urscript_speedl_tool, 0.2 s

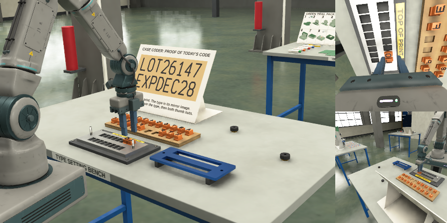R -150 470 1332, 0 100 0, 67 0 75, 33. Base. Camera 535, -1 29 96, 100 5 0

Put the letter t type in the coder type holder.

speedl(in_tool([-0.091, 0.170, -0.034, 0.00, 0.00, 0.00]), a=5)
rq_move(179)
set_base([0.000, 0.000, 0.00])
